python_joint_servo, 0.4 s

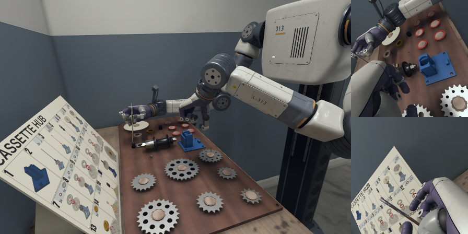R joints 21 12 9 70 100 -44 -3, 685 -222 968, 36 93 0, 93 -36 8, 10, tips 17 29 106, 18 64 108, 6 43 74, -10 40 66, -21 39 60. L joints 44 17 -44 97 63 -83 -27, 506 -12 962, -1 0 -100, -16 99 0, 10, tips 17 -29 106, 18 -65 107, 6 -43 75, -10 -40 66, -22 -39 60. Torso joints 756. Base. Camera 790 477 1210, -37 -87 -34, -91 40 -5
right.servo_j([0.361, 0.205, 0.150, 1.216, 1.737, -0.768, -0.060])
right.gripper.move(0.010)
right.move_thumb(0.017, 0.029, 0.106)
right.move_index(0.018, 0.064, 0.108)
right.move_middle(0.006, 0.043, 0.074)
right.move_ring(-0.010, 0.040, 0.066)
right.move_little(-0.021, 0.039, 0.060)
left.servo_j([0.771, 0.303, -0.775, 1.700, 1.099, -1.449, -0.464])
left.gripper.move(0.010)
left.move_thumb(0.017, -0.029, 0.106)
left.move_index(0.018, -0.065, 0.107)
left.move_middle(0.006, -0.043, 0.075)
left.move_ring(-0.010, -0.040, 0.066)
left.move_little(-0.022, -0.039, 0.060)
torso.move(0.756)
base.move(0.000, 0.000, 0.000)

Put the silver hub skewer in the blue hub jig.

right.servo_j([0.364, 0.204, 0.143, 1.210, 1.750, -0.762, -0.074])
right.gripper.move(0.003)
right.move_thumb(0.017, 0.034, 0.106)
right.move_index(0.018, 0.059, 0.108)
left.move_thumb(0.017, -0.029, 0.107)
left.move_index(0.017, -0.064, 0.108)
left.move_ring(-0.009, -0.040, 0.066)
left.move_little(-0.021, -0.039, 0.060)
